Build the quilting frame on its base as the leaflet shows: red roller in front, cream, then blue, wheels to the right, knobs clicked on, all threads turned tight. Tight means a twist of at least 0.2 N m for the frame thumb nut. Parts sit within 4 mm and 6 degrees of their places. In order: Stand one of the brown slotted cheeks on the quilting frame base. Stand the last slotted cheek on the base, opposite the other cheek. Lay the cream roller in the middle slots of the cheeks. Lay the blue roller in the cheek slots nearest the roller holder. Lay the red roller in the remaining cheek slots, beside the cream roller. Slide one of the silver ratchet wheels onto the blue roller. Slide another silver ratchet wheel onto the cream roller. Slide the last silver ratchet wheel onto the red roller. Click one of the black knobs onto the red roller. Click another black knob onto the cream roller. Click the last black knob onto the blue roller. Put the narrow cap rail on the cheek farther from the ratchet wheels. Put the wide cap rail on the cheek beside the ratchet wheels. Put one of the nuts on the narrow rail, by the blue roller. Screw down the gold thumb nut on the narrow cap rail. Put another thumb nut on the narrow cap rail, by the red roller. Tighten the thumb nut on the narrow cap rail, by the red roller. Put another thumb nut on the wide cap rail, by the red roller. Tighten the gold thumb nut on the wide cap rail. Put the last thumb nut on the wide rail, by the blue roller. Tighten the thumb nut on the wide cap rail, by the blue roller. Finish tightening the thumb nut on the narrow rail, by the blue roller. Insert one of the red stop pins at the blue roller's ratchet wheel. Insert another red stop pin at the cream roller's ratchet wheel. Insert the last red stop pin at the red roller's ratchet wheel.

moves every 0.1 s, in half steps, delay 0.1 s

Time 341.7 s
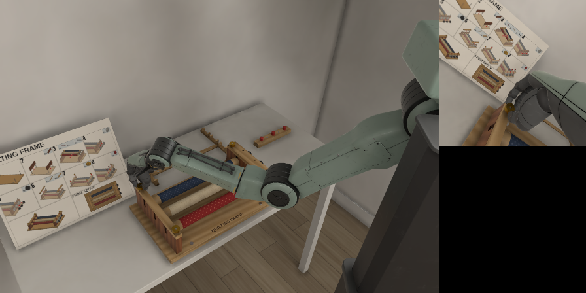C539 R443730482497600503444496582010t513541647i533572649m506568648r486551567e547678432

R498496498500522500500
Rt518534485i494482493
hold
Rt519534484i494481492m500486493
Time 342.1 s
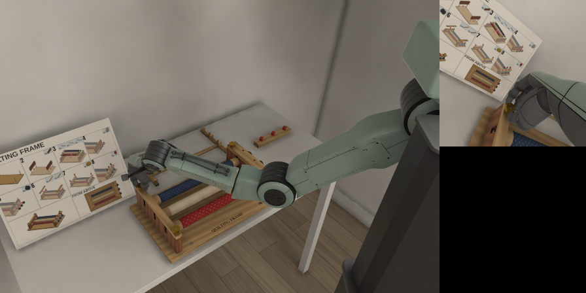C539 R443730482497600504451495587011t512541647i532573649m507569648r486551567e546677431

Rt515526490i496485494m500489495
Rt505509498i499494499m500496499
Rt500499500i501500500m500501500
hold
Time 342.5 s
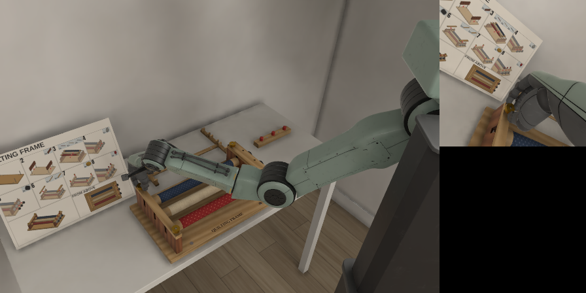C539 R443730482497600504451495587013t512540647i532574650m506570649r486551567e546677431

Ri500501499m500501499
Rt501500500
R500500498t501498500i500503500m500503500
Rt504493500i500508500m501508500r500499503
Rt507491501i499510501m501511501r501498507
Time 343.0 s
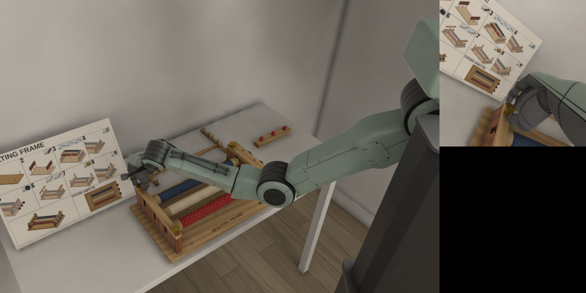C539 R442730482497600504452495587017t511538647i532576649m506572649r486551567e545677431

Rt506494502i499506501m502509501r501498509
Rt504498501i499501500m501503501r501498508
Ri499497500r500499505
Rr500500503
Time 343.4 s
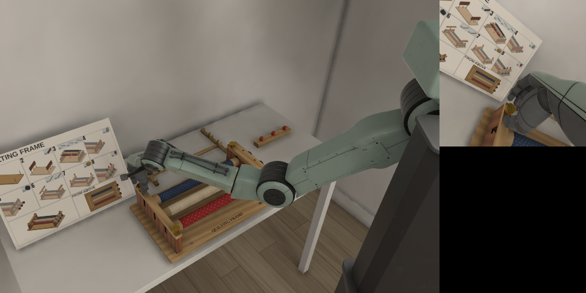C539 R442730481497600504452495587034t518530649i531584650m508583650r487549576e545677431

hold
Rr500500501
R500500500500498500500
R500500500500486498500
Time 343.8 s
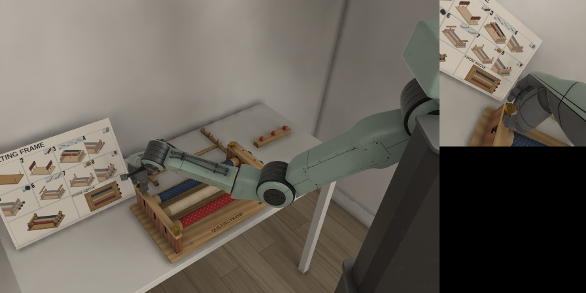C539 R442730481497600504452496587032t519531648i531581650m508582650r487548579e545677431

R500500500500472500500
R500500500500468500500t501500501
R500500500500466500500
R500500500500456500500
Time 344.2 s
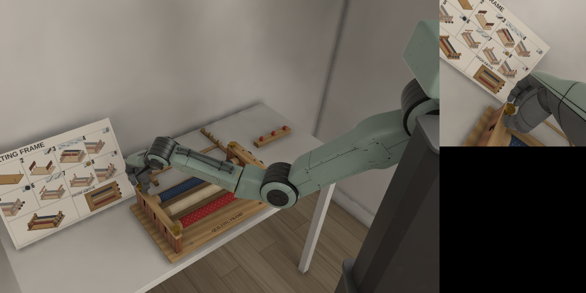C539 R442730481498600503435496576032t519531649i531581650m508582650r487548579e548679432

R502502502500446500500
R502502502498442502500t499499500
R504502502498442502500
R502502502500454502500
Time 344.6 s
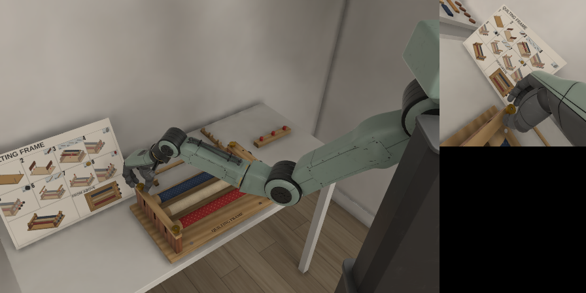C539 R442730481496600502410496544031t521531649i531581650m508582650r487548579e552681437

R500502502500476500500
R500500500498494500500
hold
hold
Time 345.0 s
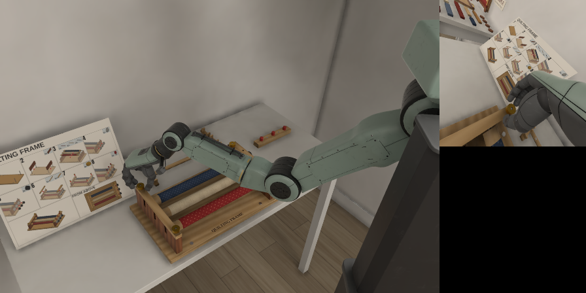C539 R442730481496600501404496529032t520530649i531581650m508582650r487548579e553680440

Rt500504500i500497500m500497500
Rt500506500i500495500m500495500
Rt500506500
Rt500505500i500495500m500495500
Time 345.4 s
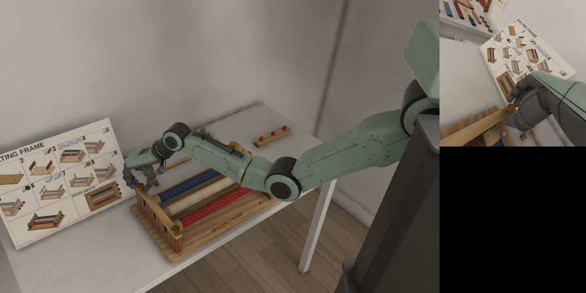C539 R442730481496600501405496529023t519535649i531577650m508577650r487548579e553680440

Rt500501500i500495500m500495500
Ri500495500m500495500
Ri500497500m500501500
Rt502515496i499495498m500494497r500500499
Rt503530489i498488495m499487494r500500497
